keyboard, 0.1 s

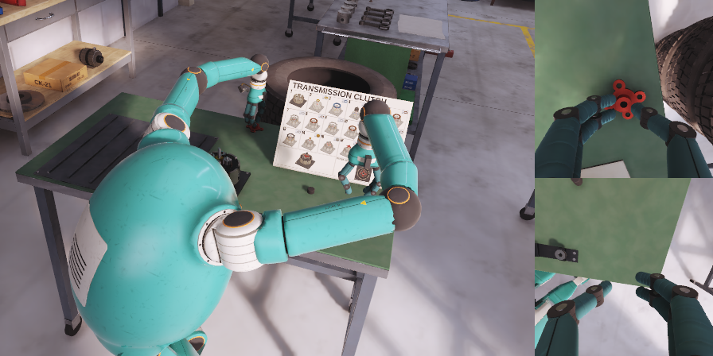R 311 773 1085, 0 100 1, 100 0 -6, 32, tips 0 -25 145, 12 24 146, -12 24 147. L 27 915 1703, 1 100 0, 57 -1 82, 20, tips 0 18 144, 12 -19 146, -12 -19 146. Base. Camera 945, 5 57 82, 100 -8 0

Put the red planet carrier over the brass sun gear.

L> f4 z5
